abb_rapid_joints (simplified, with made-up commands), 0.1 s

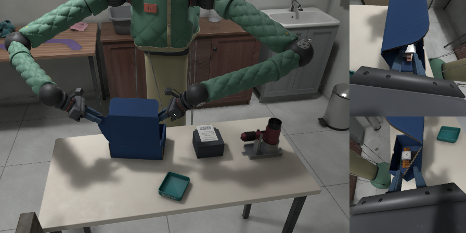R joints 51 56 -63 105 -65 68 -73, 685 -199 197, -22 74 -64, 96 28 0, 30. L joints 66 50 -85 113 -74 44 -51, 659 50 195, -8 -76 -64, -99 12 -1, 24. Torso joints 809. Base. Camera 1678 205 964, -80 -7 -60, -9 100 0
T_ROB_R: MoveAbsJ [50.6,56.0,-63.0,104.6,-64.6,68.1,-73.2], v10, fine, tool0;
T_ROB_R: g_MoveTo 30.3;
T_ROB_L: MoveAbsJ [65.9,50.3,-85.5,113.0,-73.6,44.2,-51.2], v10, fine, tool0;
T_ROB_L: g_MoveTo 24.3;
Set_torso [808.8];
Set_base [0.0,0.0,0.0];

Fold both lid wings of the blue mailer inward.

T_ROB_R: MoveAbsJ [51.2,55.1,-63.2,103.6,-65.1,69.1,-73.8], v40, fine, tool0;
T_ROB_R: g_MoveTo 27.3;
T_ROB_L: MoveAbsJ [65.9,49.6,-85.1,111.9,-73.0,44.9,-52.1], v50, fine, tool0;
T_ROB_L: g_MoveTo 24.4;
